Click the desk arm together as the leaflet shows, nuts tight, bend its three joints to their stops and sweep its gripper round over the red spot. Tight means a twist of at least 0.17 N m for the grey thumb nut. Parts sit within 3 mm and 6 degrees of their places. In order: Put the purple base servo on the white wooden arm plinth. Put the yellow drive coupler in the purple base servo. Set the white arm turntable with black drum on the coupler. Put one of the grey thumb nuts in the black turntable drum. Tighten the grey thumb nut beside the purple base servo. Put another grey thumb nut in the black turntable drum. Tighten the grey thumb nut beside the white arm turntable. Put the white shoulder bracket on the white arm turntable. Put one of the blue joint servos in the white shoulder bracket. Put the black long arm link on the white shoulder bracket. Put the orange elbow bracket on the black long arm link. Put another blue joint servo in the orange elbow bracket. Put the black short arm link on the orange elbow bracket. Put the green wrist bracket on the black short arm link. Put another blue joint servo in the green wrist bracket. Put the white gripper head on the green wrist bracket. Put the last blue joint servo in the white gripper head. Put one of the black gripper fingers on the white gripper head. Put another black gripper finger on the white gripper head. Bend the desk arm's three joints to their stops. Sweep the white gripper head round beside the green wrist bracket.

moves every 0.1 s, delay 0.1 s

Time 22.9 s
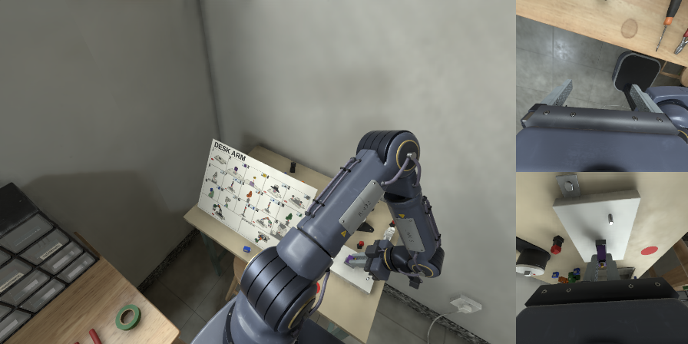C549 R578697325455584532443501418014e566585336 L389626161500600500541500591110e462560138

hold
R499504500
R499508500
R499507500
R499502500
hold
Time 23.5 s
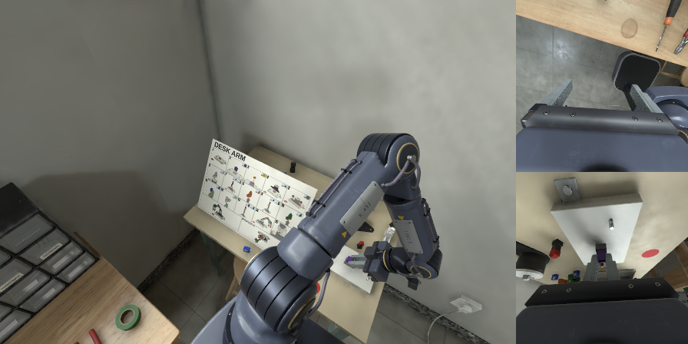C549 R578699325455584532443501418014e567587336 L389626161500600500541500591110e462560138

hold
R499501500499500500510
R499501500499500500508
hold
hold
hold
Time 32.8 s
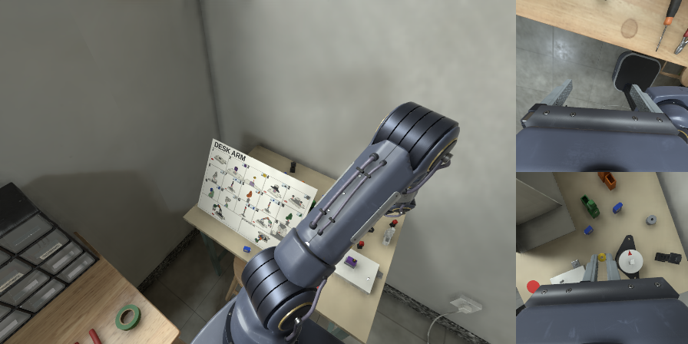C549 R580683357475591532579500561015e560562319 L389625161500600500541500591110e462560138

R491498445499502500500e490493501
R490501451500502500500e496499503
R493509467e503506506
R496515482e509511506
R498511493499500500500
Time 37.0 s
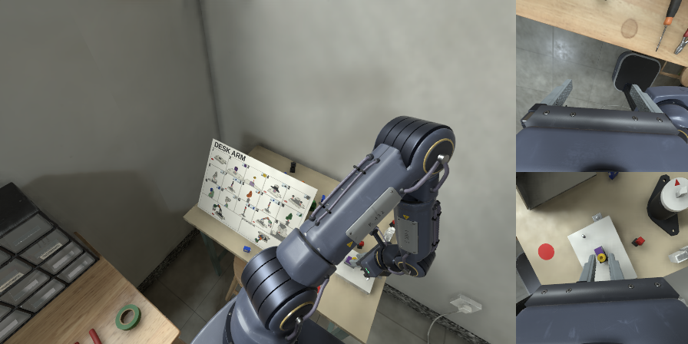C549 R579694324476591534582500557023e566570323 L389625161500600500541500591110e462560138

R508471503499498499540
R511467516497491497540
R511471531494483495540
R512474540492477492540
R512477543491474490540
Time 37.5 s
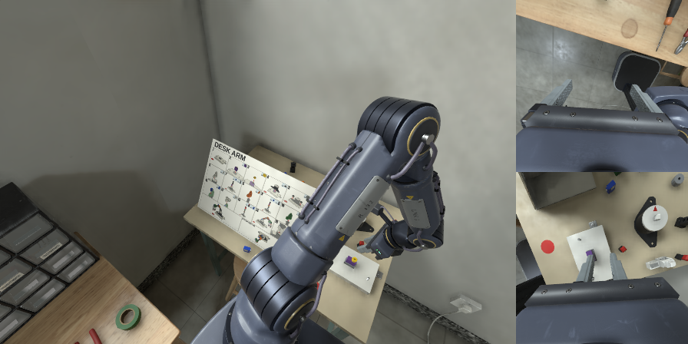C549 R584680333477594524571500570037e556561324 L389625161500600500541500591110e462560138

R513478543492473489537
R513478542493472488500
R514478543495473487500
R513479543496476488500
R512480540498481491500
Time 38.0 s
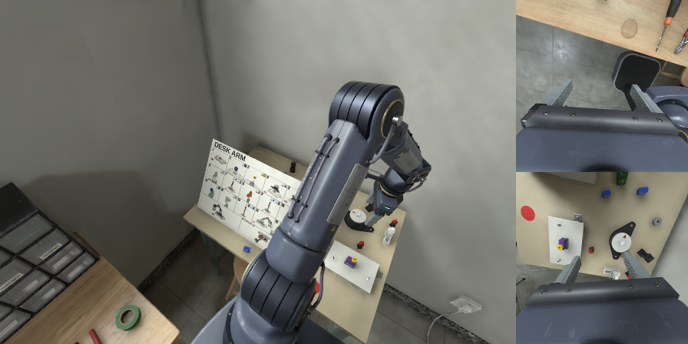C549 R592668356492600502528500596081e544558331 L389625161500600500541500591110e462560138

R509484532499487494500
R505490519500493496500
R501497506
hold
hold
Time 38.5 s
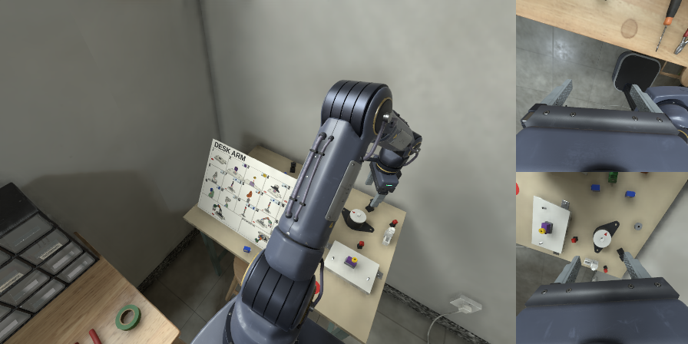C549 R595663368500600500512500599081e542559333 L389625161500600500541500591110e462560138

R499502499 L500502500
R500507499e499508502 L500507500e500507500
R500515500e499516502 L499515499e500515500
R499521500e500522501 L499521499e500521500
R500525499e502524501 L499526500e499521500
R500525499e502523501 L500525500e500521500
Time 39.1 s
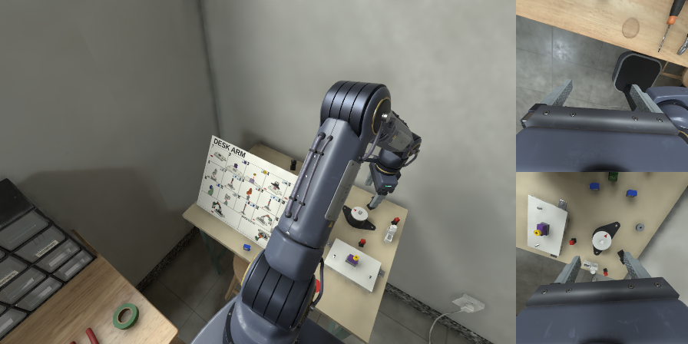C549 R595664368500600500512500599081e541559334 L388626161500600500541500591110e462560138

R500522500e501522501 L500522500e500521500
R499519500e500521500 L500520500e500521500
R499519500e500520500 L499520500e500520500
R499521499e500521500 L499521499e500521500
R500520499e500521500 L500520499e500521500
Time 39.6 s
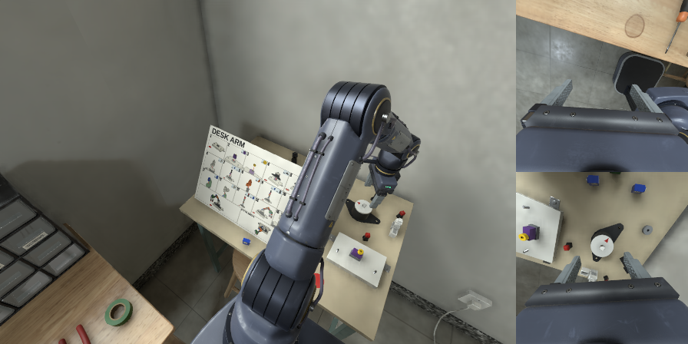C549 R595665368500600500512500599081e542560334 L389627162500600500541500591110e462560138

R500520500e500521500 L500521500e500521500
R500516500e499519499 L500517500e500520500
R500510500e498515498 L499511500e501518500
Re499507498
hold
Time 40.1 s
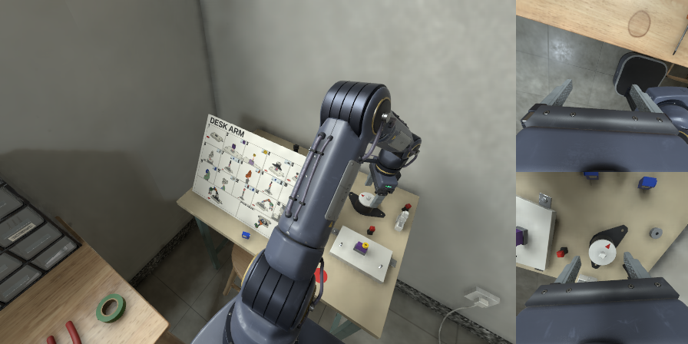C549 R595663367500600500512500599081e541559334 L389626161500600500541500591110e462560138

hold
hold
hold
R500509500
R500519500
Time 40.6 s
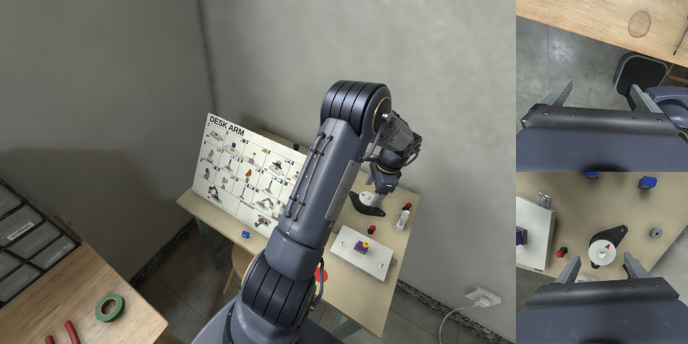C549 R595663368500600500512500599081e541559334 L388626161500600500541500591110e462560138

R500524500
R500524500
R499520499 L500500499
R499515499
R500507500500500500500
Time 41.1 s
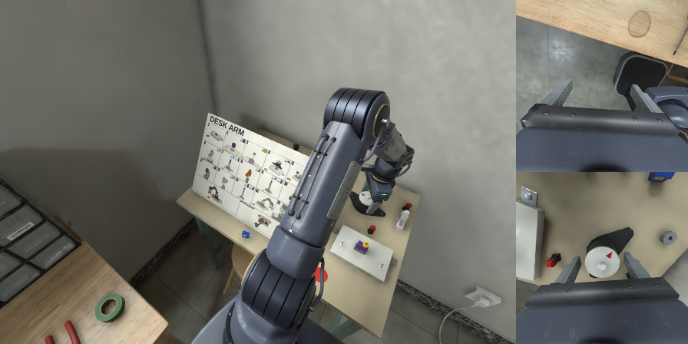C549 R595675367500600500512500599081e544565338 L389626161500600500541500591110e462560138

hold
hold
R500500500500500500460
R500500500500500500460
R499499499500500500460
